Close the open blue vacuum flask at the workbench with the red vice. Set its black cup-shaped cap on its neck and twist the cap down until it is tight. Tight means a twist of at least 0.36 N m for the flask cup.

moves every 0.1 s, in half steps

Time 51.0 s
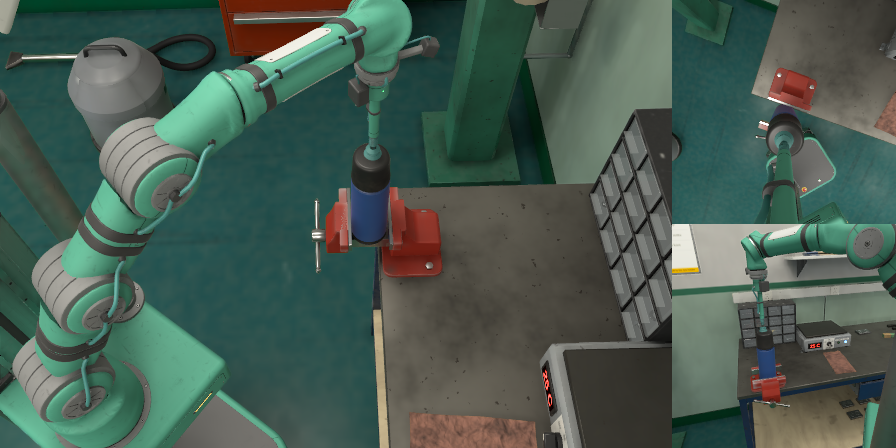C558 R509740440500600500552500415040e435667378

R496488496500440500500
R496494496500424500500
R498496496500420500500
R500498496500420500500
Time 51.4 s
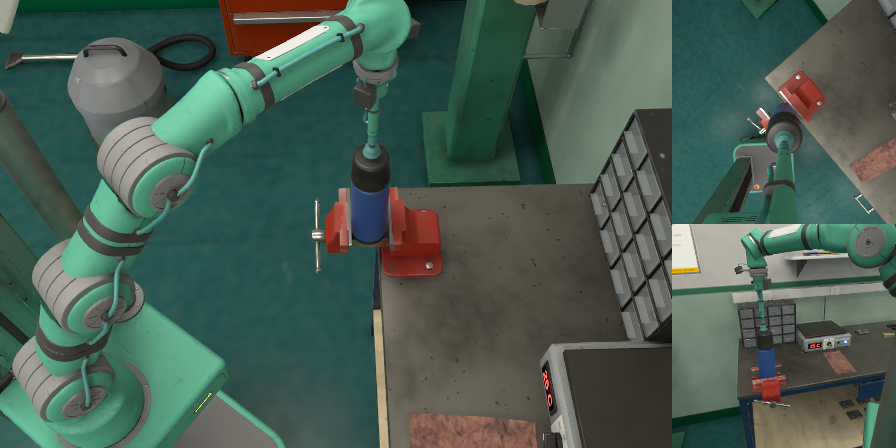C558 R509739439500600500590500457040e434666378

R500500498500420500500
R500498498500420500500
R498498498500420500500
R498502498500428500500
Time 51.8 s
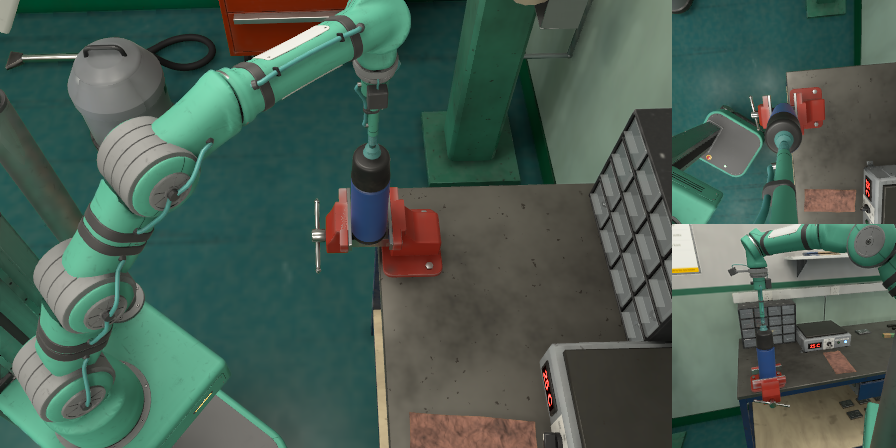C558 R509739439500600500599500516040e434666378

R498512498500458500500
R500526498500486500500
R500534498
R498536498502500500460
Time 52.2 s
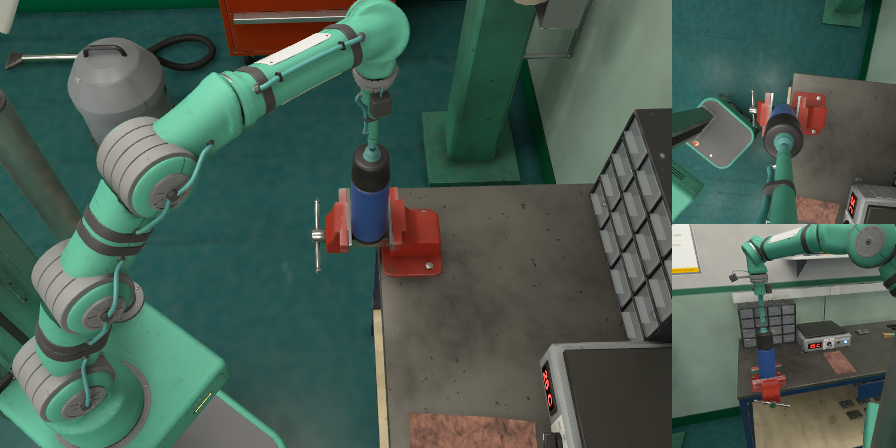C558 R509744440501600500596499528040e434666378

R496538498
R492542498500502498500
R484546498498502496500
R472548496496500494500
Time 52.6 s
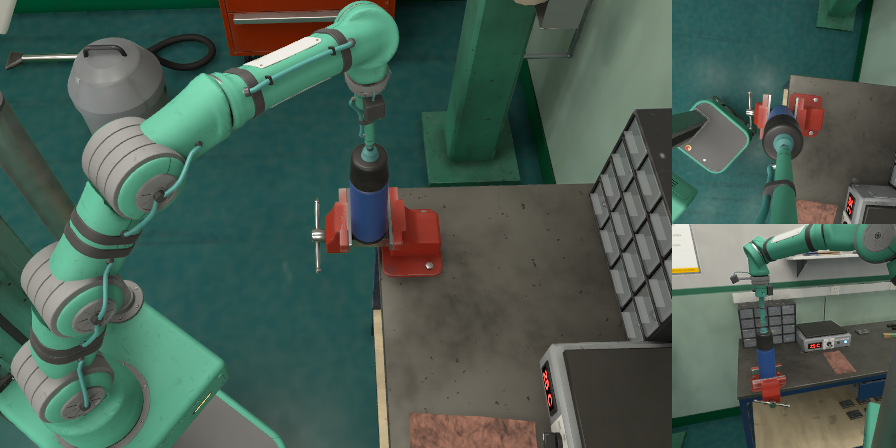C558 R508745440505600502596495528000e431664376

R468550496496500494500
R470550496496500494500
R478552496
R486552496496502504500
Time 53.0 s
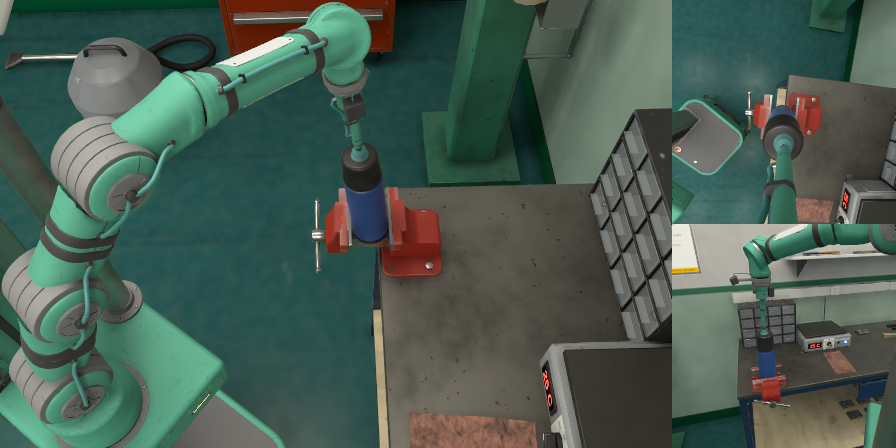C558 R504744440512599502595488528000e425660374

hold
hold
R492552496
R480556496496500504500
R472558496496502502500
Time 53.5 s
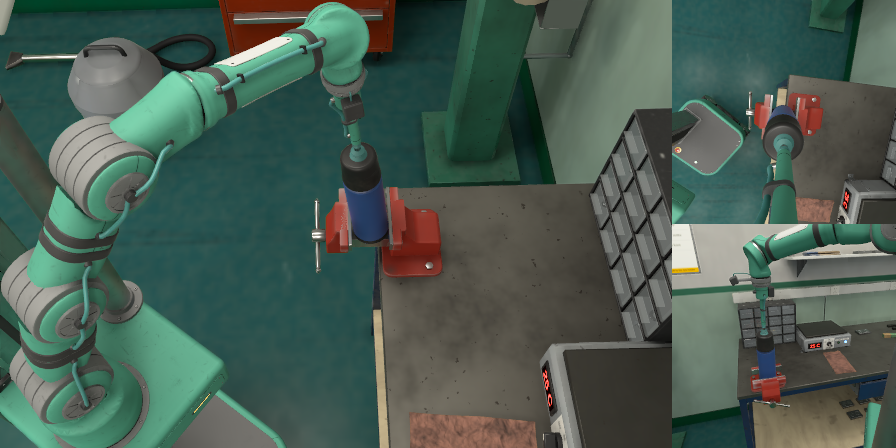C558 R503744440512599502595488528000e424659373

R478558496498512504500
R480558496500524504500
R482558496500540504500
R482558496502552504500
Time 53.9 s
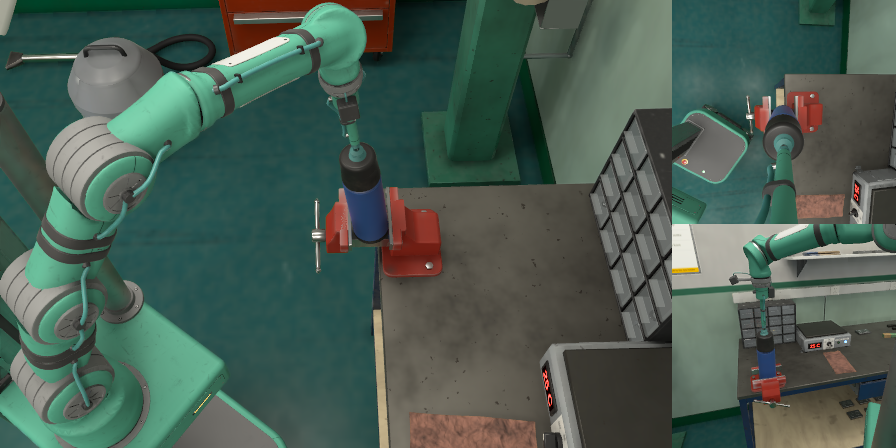C558 R503744440513599502598487516000e424659373

R480558498504556504500
R480558498504558504500
R480558498502558504500
R480556498502558504500
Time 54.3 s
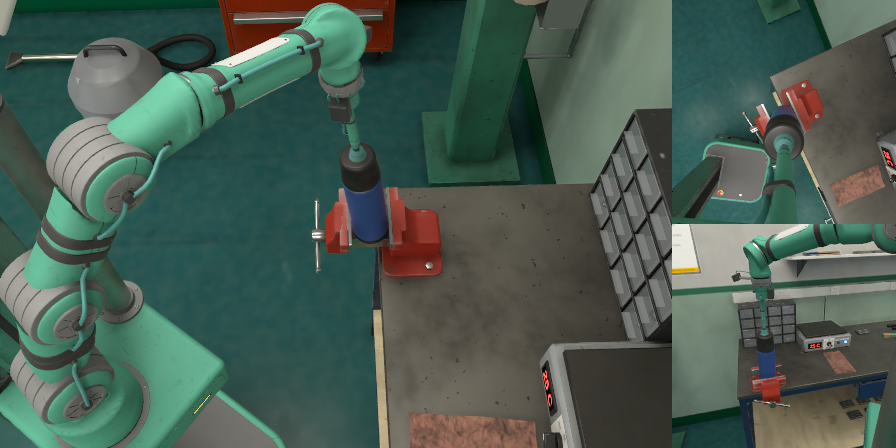C558 R503745440513599502596488475000e423660373

R480556498504558504500
R480556498504556504500
R480556498502554504500
R480556498502548504500
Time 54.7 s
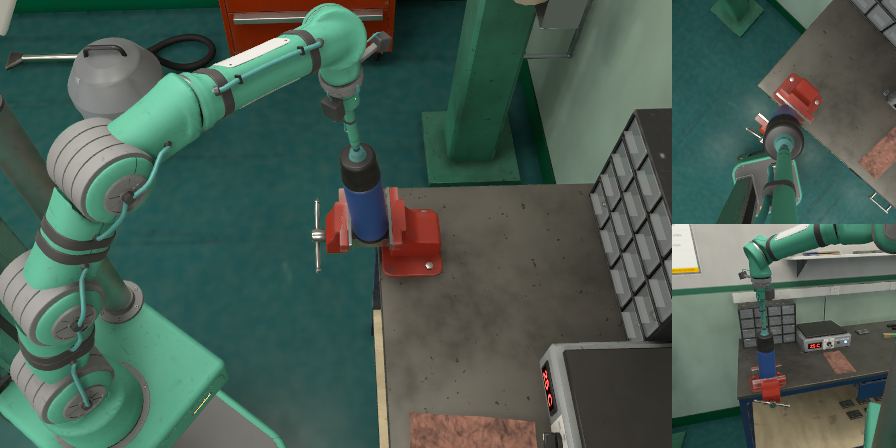C558 R503745440513599502576491435000e423660373

R482558498500540504500
R482558498500530504500
hold
R482556498496512504500
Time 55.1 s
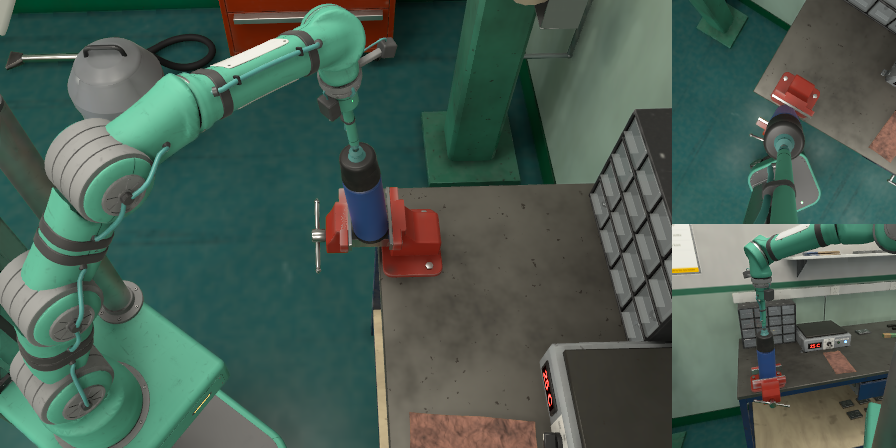C558 R502745440513599502565493424000e423660373

hold
R484556498
R490550498496508504500
R502540498496508508500
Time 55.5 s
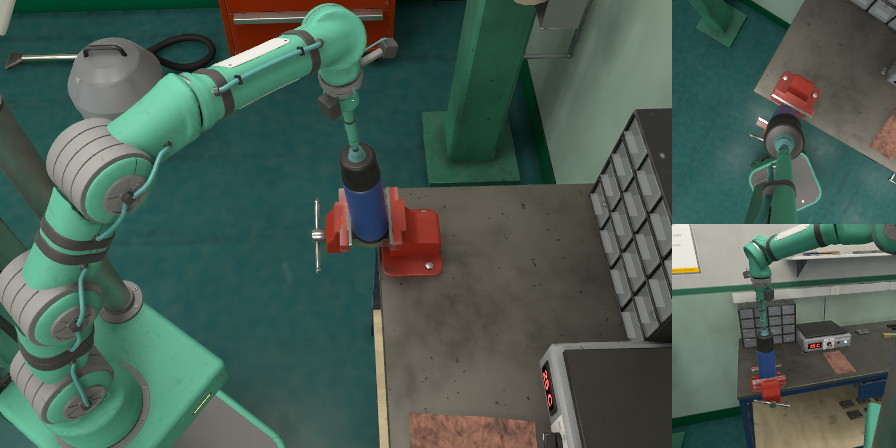C558 R502745440512599502564493423000e424660373

R516532498496508512500
R528526498496508516500
R530522498498504516500
R524518496498502512530
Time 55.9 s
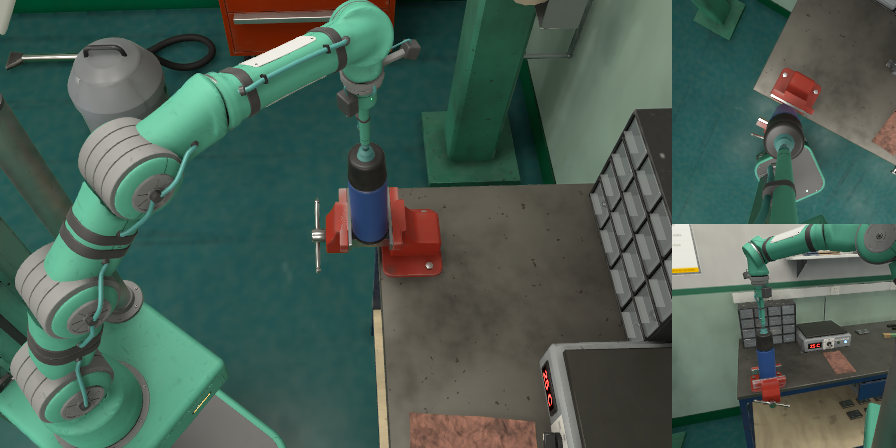C558 R507745440503600501562499421000e432665377

R512510498498500508500
R504498498
R500486498
R498472498
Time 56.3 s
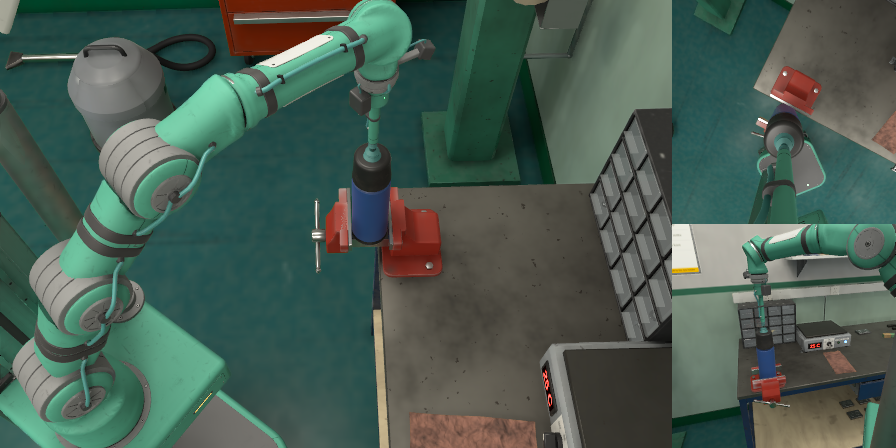C558 R509743439500600500562500421040e435667378

R494462494
R484452486
R468446472
R454450458
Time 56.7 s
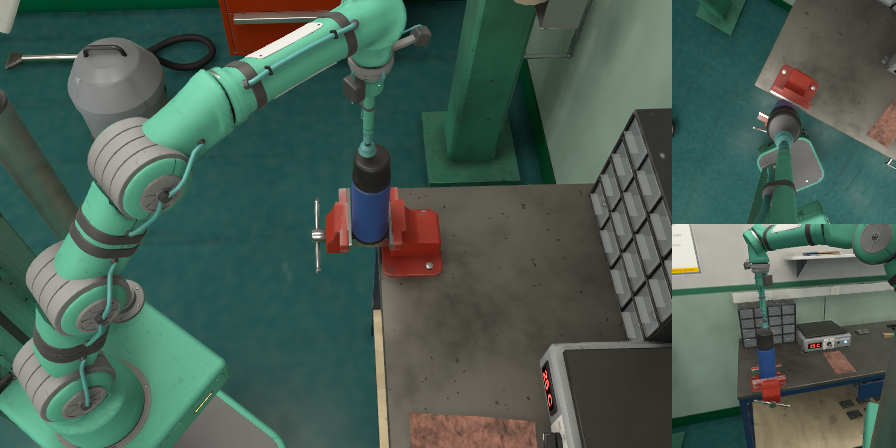C558 R505734437500600500562500421040e431663375

R444458451
R437466447
R444476453
R458484464
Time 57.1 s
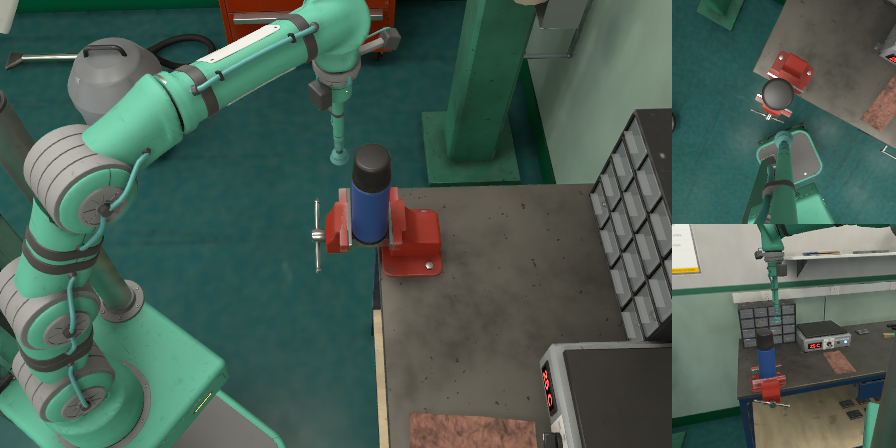C558 R493726426500600501562500421040e418654364

R474492478
hold
hold
hold
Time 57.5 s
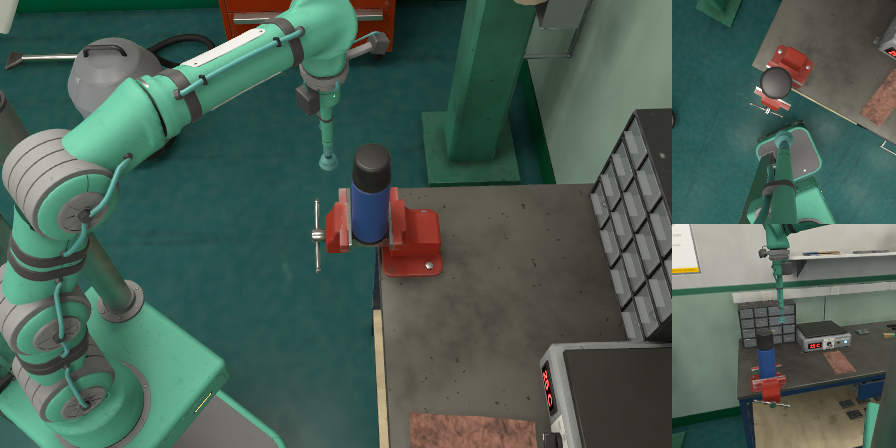C558 R490725424500600500562500421040e415653362

hold
R498498496
R498498494
R498498496
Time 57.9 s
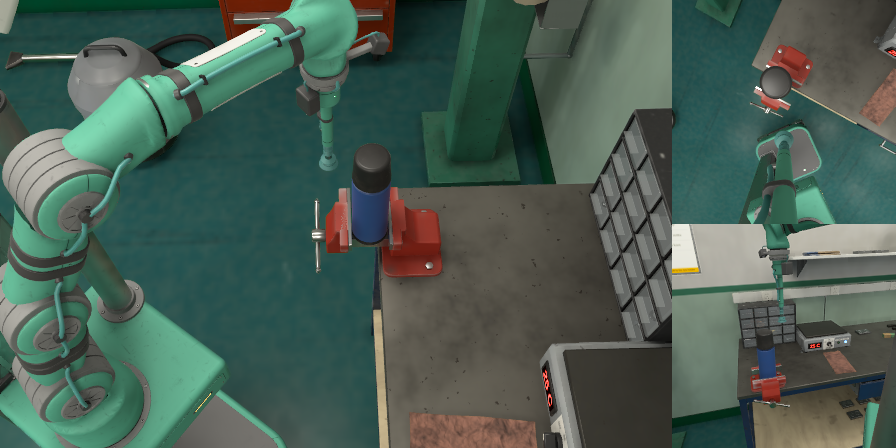C558 R490725423500600500562500421040e415652362

hold
hold
hold
hold
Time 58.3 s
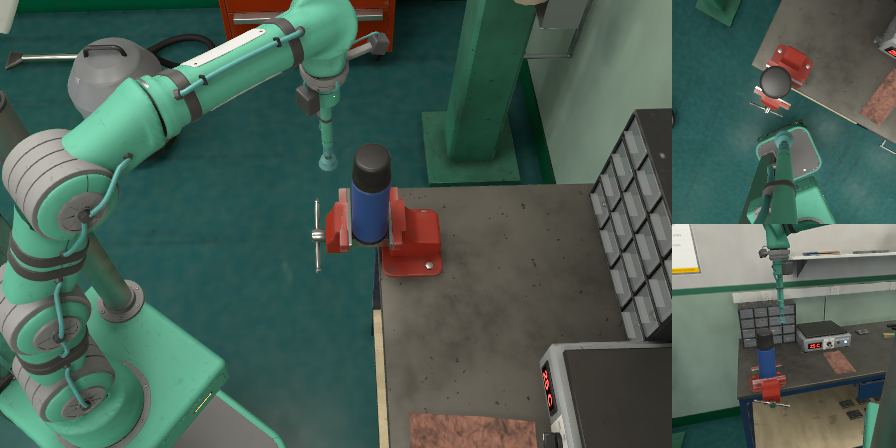C558 R489725423500600500562500421040e415652362

hold
hold
hold
hold
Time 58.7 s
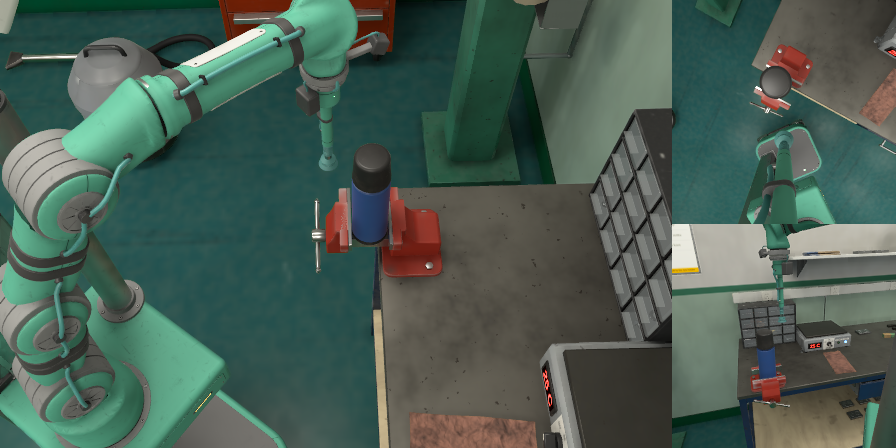C558 R489725423500600500562500421040e415652362

done
